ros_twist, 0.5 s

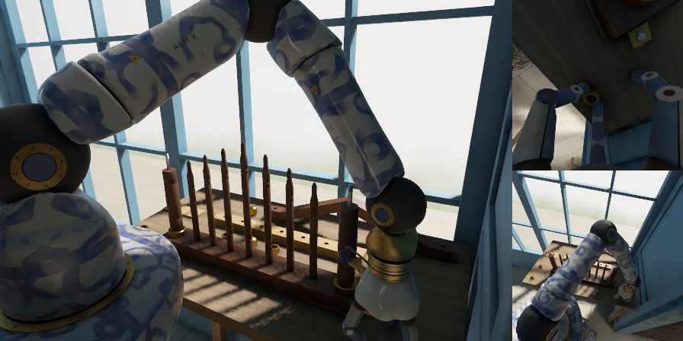R 336 -330 17, 4 -1 -100, 50 -87 2, 56, tips 0 -23 146, 55 32 147, -18 11 147. Base. Camera -115 -400 473, 79 51 -34, 53 -85 -4

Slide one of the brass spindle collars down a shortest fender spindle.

twist: {linear: {x: -0.001, y: -0.010, z: 0.190}, angular: {x: 0.01, y: -0.01, z: 0.04}}
gripper: {position: 0.041}
thumb: {thumb_x: 0.000, thumb_y: 0.000, thumb_z: 0.000}
index: {index_x: 0.000, index_y: 0.000, index_z: 0.000}
middle: {middle_x: 0.000, middle_y: 0.000, middle_z: 0.000}
cmd_vel: {linear: {x: 0.000, y: 0.000}, angular: {z: 0.000}}
